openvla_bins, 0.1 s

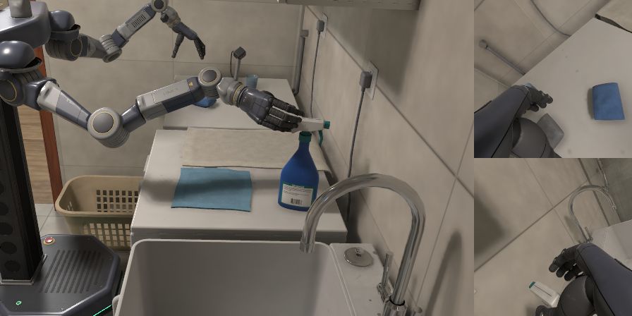R 148 -119 1207, 93 27 25, 15 35 -93, 53, tips 15 13 124, 21 81 125, 4 81 125, -12 82 122, -27 84 109. L -204 -426 1969, -5 88 47, -100 -3 -6, 96, tips 15 12 123, 21 -106 124, 4 -106 125, -13 -107 122, -28 -104 102. Camera 744, 5 -88 -47

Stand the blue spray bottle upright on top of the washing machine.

133 135 132 128 128 128 143 128 128 128 128 128 128 128 128 128 128 128 128 128 128 128 128 128 128 128 128 128 255 128 128 128 128 128 128 128 128 128 128 128 128 128 128 128
